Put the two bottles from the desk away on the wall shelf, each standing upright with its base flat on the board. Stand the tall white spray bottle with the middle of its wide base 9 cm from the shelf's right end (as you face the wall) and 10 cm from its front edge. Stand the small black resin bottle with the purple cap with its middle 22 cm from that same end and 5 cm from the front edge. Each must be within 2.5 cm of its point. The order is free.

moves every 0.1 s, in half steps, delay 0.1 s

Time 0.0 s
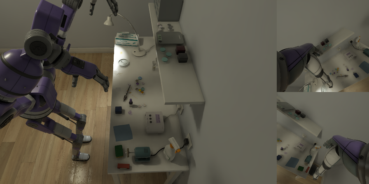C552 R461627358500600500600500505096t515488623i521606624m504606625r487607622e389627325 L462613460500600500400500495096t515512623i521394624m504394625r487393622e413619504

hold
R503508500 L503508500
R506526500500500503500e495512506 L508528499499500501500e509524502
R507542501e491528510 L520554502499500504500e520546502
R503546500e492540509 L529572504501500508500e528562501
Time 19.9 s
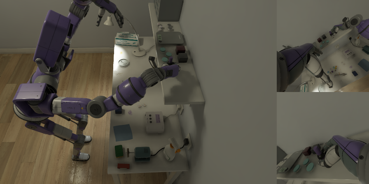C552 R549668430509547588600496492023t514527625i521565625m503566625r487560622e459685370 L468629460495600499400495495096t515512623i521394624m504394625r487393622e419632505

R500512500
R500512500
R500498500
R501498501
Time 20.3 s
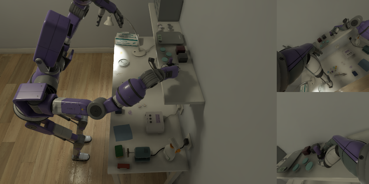C552 R549668429509547588600496492023t515527624i521565625m504566625r487560621e459686370 L467629460495600499400495495096t515512623i521394624m504394625r487393622e419632505

hold
hold
hold
hold
Rt500509498i500495499m501497499r500499500
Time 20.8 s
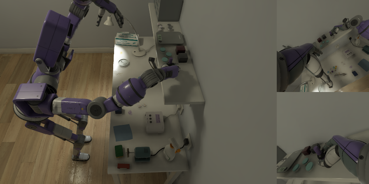C552 R549668430509547588600496492023t515527624i521565625m504566625r487560622e459686370 L468629460495600499400495495096t515512623i521394624m504394625r487393622e419632505

R500502500t500502500i500499500m500499500
Rt500499500i500501500m500501500r500501500
Rt500499500i500501500m500501500r500502500
Rt499498500i500502500m500502500r500503500
Rt499498500i500503500m500503500r500503500
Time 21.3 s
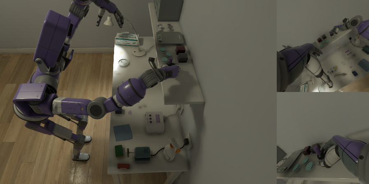C552 R549669430509547588600496493027t515525625i521567626m504567626r487562622e459686370 L468629460495600499400495495096t515512623i521394624m504394625r487393622e419632505

Rt500494500i500506500m500507500r500509500
Rt500490500i500511500m500511500r500514500
R500498500t500489500i500512500m500512500r501512500
Rr500512500
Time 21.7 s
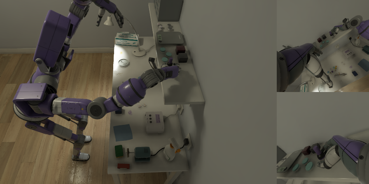C552 R549669430509547588600496492044t515517625i521576626m504577626r487574622e459686370 L468629460495600499400495495096t515512623i521394624m504394625r487393622e419632505

R500498500r500507500
hold
hold
hold
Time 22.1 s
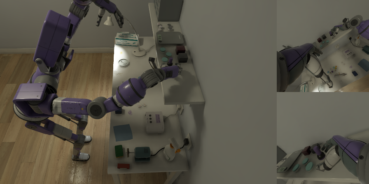C552 R549668430509547588600496493055t514512625i521582626m504582626r487583622e459686370 L468629460495600499400495495096t515512623i521394624m504394625r487393622e419632505

R501488490499500504500t501495500i500505500m500505500r500505500
R497474479501500508500t501490500i500511500m500510500r500511500
R488456463t500485500i500515500m500514500r500515500
R476446449500502503500t500483499i500516500m500516500r500515500
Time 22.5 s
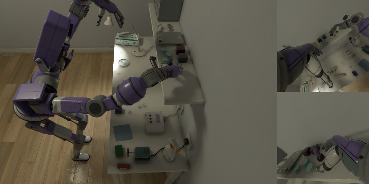C552 R548663426507547588600500493076t515501625i521593626m504593626r487594622e458681369 L468629460495600499400495495096t515512623i521394624m504394625r487393622e419632505

R461448450500512500500t500486498i500512499m500514500r500513500
R446458458500522500500i500507498
R441476467501532501500i500503499
R443488474503536500500
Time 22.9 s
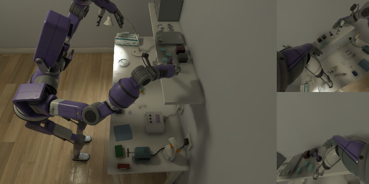C552 R539654416520547586597500478096t515488623i521605624m504606626r487607622e455683355 L468629460495600499400495495096t515512623i521394624m504394625r487393622e419632505

R450500478504538498500
R455508479503538500500
R462514480503538500500e490518475
R466520481503540500500
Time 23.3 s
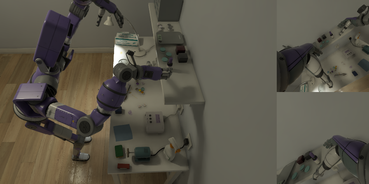C552 R530655411544545578587500451096t515487623i521606624m504606626r487607622e451688346 L467629460495600499400495495096t515512623i521394624m504394625r487393622e419632505

R473522482504540498500
R475526483504538498500
R479530484503540497500
R482532484501540499500
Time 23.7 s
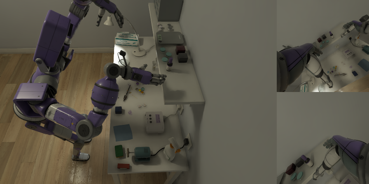C552 R525660407565542563570500428096t515487623i521606624m504606626r487607622e451690344 L468629460495600499400495495096t515512623i521394624m504394625r487393622e419632505

R484534485501540499500e503498505
R486536485503540497500e502484504
R488536484503540497500e500472503
R489540485501540496500e500470503
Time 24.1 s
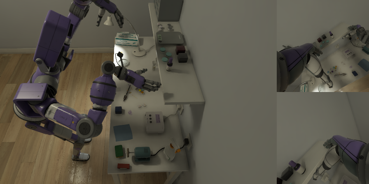C552 R523667403581539543547500412096t515487623i521606624m504606626r487607622e451688344 L468629460495600499400495495096t515512623i521394624m504394625r487393622e419632505

R489546482501540496500e504474511
R492552479502540494500e504478511
R494566471502536494500e499482501
R493584462501528493500e492494485
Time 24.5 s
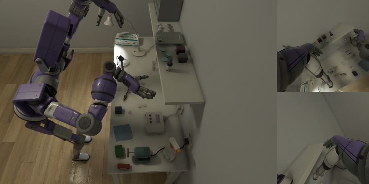C552 R521678397592534519520500402096t515487623i521606624m504606626r487607622e451683346 L468629460495600499400495495096t515512623i521394624m504394625r487393622e419632505

R494600452501520496500e486496474
R498604448501514499500e484498473
R502604449500510503500e483492471
R505602451499504507500e484496475
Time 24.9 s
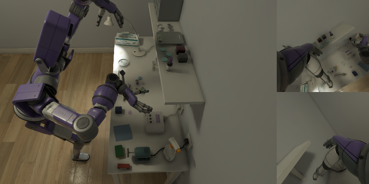C552 R521700386594532508509500400096t515487623i521606624m504606626r487607622e448683340 L468629460495600499400495495096t515512623i521394624m504394625r487393622e419632505

R508600448499498510500e481506470
R509604444499494513500e476524460
R515596444500490516500e473528461
R520598441497486519500
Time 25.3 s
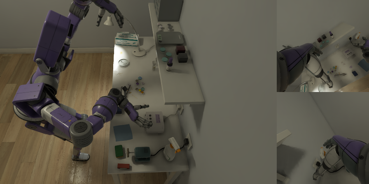C552 R523721375591540511512500401096t515487623i521606624m504606626r487607622e443687332 L468629460495600499400495495096t515512623i521394624m504394625r487393622e419632505

R529590440496482520500
R534592434494480522500
R544578432496480520500
R554572430496480520500
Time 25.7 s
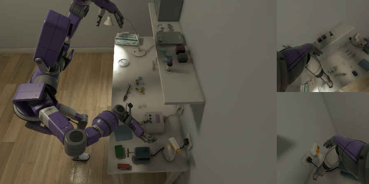C552 R530740362582553521525500403096t515487623i521606624m504606626r487607622e437692325 L468629460495600499400495495096t515512623i521394624m504394625r487393622e419632505

R561568431495480517500
R563568435494484513500
R555562447496490507500e520520520
R544556456499494504500
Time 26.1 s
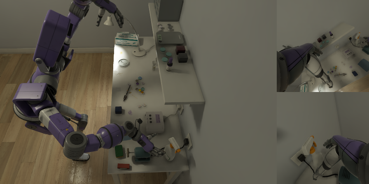C552 R542755349574561529536500407096t515487623i521606624m504606626r487607622e438696327 L468629460495600499400495495096t515512623i521394624m504394625r487393622e419632505

R532544470499496501500
R522532482499498501500
R514518491
R505506497
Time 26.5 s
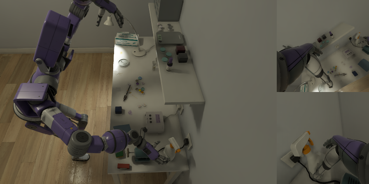C552 R546763344572562530538500408096t515487623i521606624m504606626r487607622e440700330 L468629460495600499400495495096t515512623i521394624m504394625r487393622e419632505

hold
R500500500
hold
R501500501
hold
R506504502
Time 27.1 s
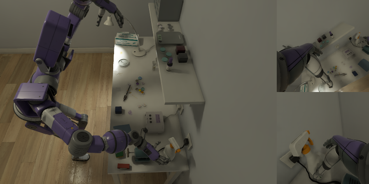C552 R547763344572562530538500407096t515487623i521606624m504606626r487607622e441700330 L468629460495600499400495495096t515512623i521394624m504394625r487393622e419632505

R513514506
R528528511500498500500
R542540519
R547542520
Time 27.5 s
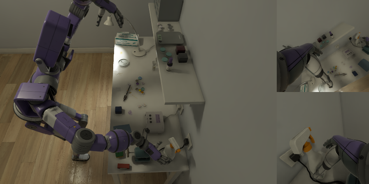C552 R552768346572562530539500408096t515487623i521606624m504606626r487607622e445704336 L467629460495600499400495495096t515512623i521394624m504394625r487393622e419632505

R542540519
R531530514
R520520510
R512510505
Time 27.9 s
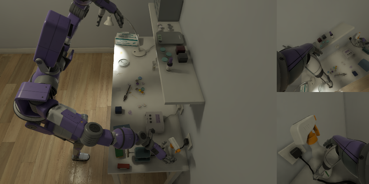C552 R559774349572562531539500408096t515487623i521606624m504606626r487607622e450711347 L468629460495600499400495495096t515512623i521394624m504394625r487393622e419632505

hold
R500500500
hold
Rt500501500i500497501m500499499r500499500
R501502501t500505501i500490501m500495499r500495500
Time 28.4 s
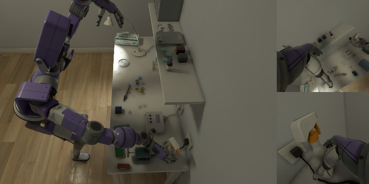C552 R560775350572562530539500408096t515488623i521605624m504606626r487606622e450712349 L468629460495600499400495495096t515512623i521394624m504394625r487393622e419632505

Rt500507501i500491501
R501502501t500509501i500493500m500494500r500497499
Rt500507500i500494500m500494500r500497499
Rt500506500i500494500m500494500r500496500
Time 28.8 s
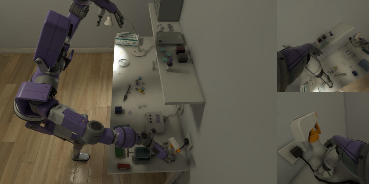C552 R560775350572562530539500408083t515498624i521594625m504598625r487601621e450712349 L468629460495600499400495495096t515512623i521394624m504394625r487393622e419632505

Rt500506500i500494500m500494500r500494500
Rt500507500i500494500m500494500r500494500
Rt500502500i500499500m500495500r500495500
Rm500495500r500495500
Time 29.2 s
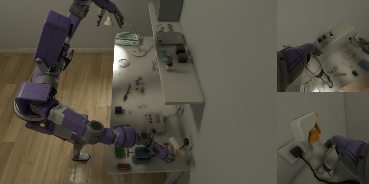C552 R560775350572562530539500408075t515501624i521590625m504592625r487593621e450712349 L468629460495600499400495495096t515512623i521394624m504394625r487393622e419632505

R500500500t500514501i500492501m500497501r500491500
Rt501531498i500482500m500493500r500493500
Rt502545493i499474498m500488499r500494500
Rt503546492m501487499r500494500
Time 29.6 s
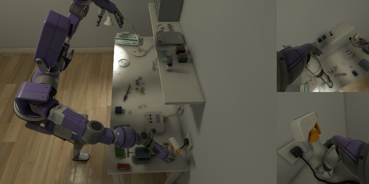C552 R560775350572562530539500408072t515503624i522589625m503591625r487589621e450712349 L468629460495600499400495495096t515512623i521394624m504394625r487393622e419632505

Ri499474497
Rr501493500
hold
Rt502545491
R501490499
R501474499
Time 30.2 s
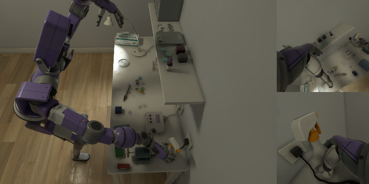C552 R560775350572563530539500408071t516504624i522589625m504591625r487588621e450712349 L468629460495600499400495495096t515512623i521394624m504394625r487393622e419633505

R501446499
R499420501e495442466
R496402502500498500500e492432461
R496392502e491428462
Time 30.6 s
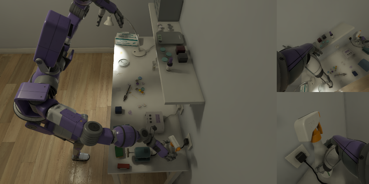C552 R560761350572562530539500408071t515504624i522589625m504592625r487588622e449702343 L468629460495600499400495495096t515512623i521394624m504394625r487393622e419632505

R496388502500496500500e486430464
R496386502500494500500e482432469
R493386502500494500500e481436473
R493384502500494500500
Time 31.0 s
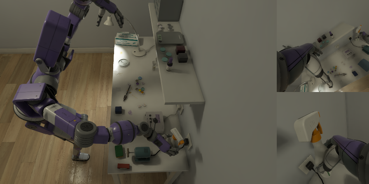C552 R559738350571562532542500409071t515504624i522589625m504592625r487588622e446688336 L468629460495600499400495495096t515512623i521394624m504394625r487393622e419632505

R492386503500494500500
R492384501500494500500
R489386501500492500500
R489386501500492500500
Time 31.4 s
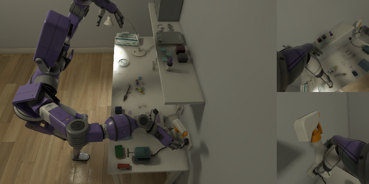C552 R557714350570562536546500411071t515504624i522589625m504592625r487588622e441677332 L468629460495600499400495495096t515512623i521394624m504394625r487393622e419632505

R489388501500492500500e481452494
R489384501501492499500e483450498
R486386501500492500500
R487386502500492500500
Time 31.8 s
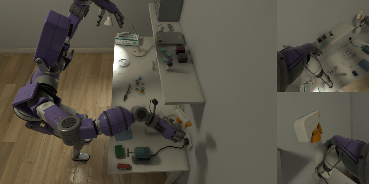C552 R555692351568562539550500414071t515504624i522589625m504592625r487588622e437668331 L468629460495600499400495495096t515512623i521394624m504394625r487393622e419632505

R488384508500492500500
R489386512500492500500
R493390520500492500500
R496390531499492499500
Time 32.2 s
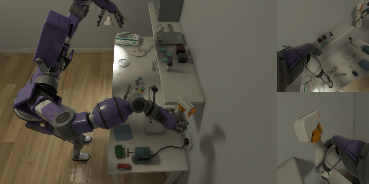C552 R553668353565562544556500417071t515504624i522589625m504592625r487588622e437660335 L468629460495600499400495495096t515512623i521394624m504394625r487393622e419632505

R500402548499494499500
R508412566500494500500
R515434583500496500500t504544491i498474497m500486498
R522450596500496500500
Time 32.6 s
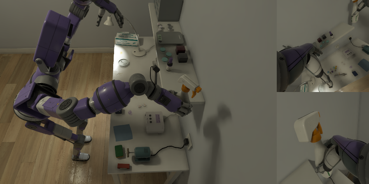C552 R554651366563562546559500420071t515504624i521589625m504592625r487588622e442653349 L468629460495600499400495495096t515512623i521394624m504394625r487393622e419632505

R525470602499496499500
R528484605499496499500
R526496598
R524504582501498499500
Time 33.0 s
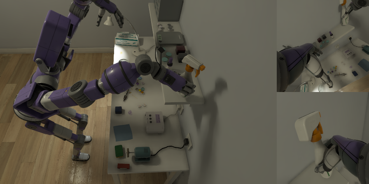C552 R560647387561563548562500421071t516504624i520589625m503591625r487588622e448652371 L468629460495600499400495495096t515512623i521394624m504394625r487393622e419632505

R520514565
R513526546
R507530528
R503526508
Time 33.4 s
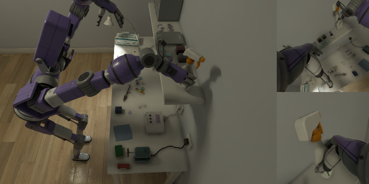C552 R563652398561562549562500422071t516504624i520589625m503591625r487588622e451655380 L468629461495600499400495495096t515512623i521394624m504394625r487393622e419632505

R499518501t502544491
hold
hold
hold
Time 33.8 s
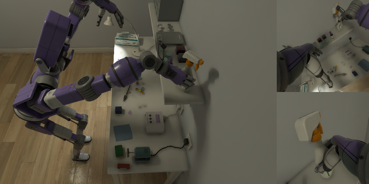C552 R563655399562562549562500422071t516504624i520589625m503591625r487588622e451656376 L468629460495600499400495495096t515512623i521394624m504394625r487393622e419632505

hold
Rt501544491m502487498
hold
hold
hold
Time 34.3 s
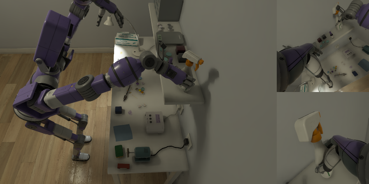C552 R563655398562562549562500422071t515504624i520589625m503591625r487588622e451656376 L468629460495600499400495495096t515512623i521394624m504394625r487393622e419632505

R496498499497500503500
R493500499495500506500
R493502499492500506500
R496504499492500506500
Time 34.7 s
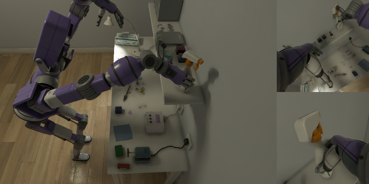C552 R563655398560565547562499422071t515504624i520589625m503591625r487588622e451656379 L468629460495600499400495495096t515512623i521394624m504394625r487393622e419632505

R496506499493500505500
R497508500
R497508497
R497510497
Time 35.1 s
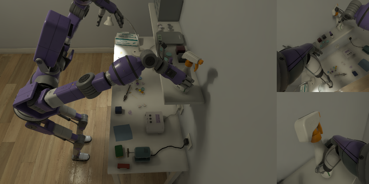C552 R562657398558568545562498422071t515504624i521589625m503591625r487588622e451656379 L468629460495600499400495495096t515512623i521394624m504394625r487393622e419632505

R497512500499500501500
R499496501
hold
R501496501500500500500
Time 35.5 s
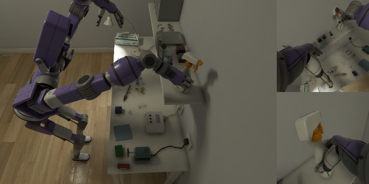C552 R562658398558569544562499422071t516504624i521589625m504591625r487588622e451656379 L468629460495600499400495495096t515512623i521394624m504394625r487393622e419632505

hold
hold
hold
R499500501t500525498i500485499m501493499r501496500
